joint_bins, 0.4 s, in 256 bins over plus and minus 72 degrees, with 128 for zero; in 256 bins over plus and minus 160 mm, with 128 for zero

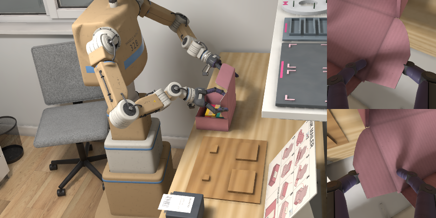R joints 29 47 -66 116 21 -44 -15, 504 -200 163, 89 26 -38, -8 90 43, 56, tips 0 -37 146, 0 36 146. L joints 52 29 -85 99 11 -41 2, 535 44 165, 80 -47 -38, 28 84 -46, 56, tips 0 36 146, 0 -36 146. Torso joints 555. Base. Camera 605 -1793 1140, -19 83 -53, 98 16 -11

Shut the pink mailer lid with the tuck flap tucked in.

114 111 122 128 176 141 118 111 128 128 128 128 128 128 115 120 119 130 176 131 126 110 128 128 128 128 128 128 128 128 128 128
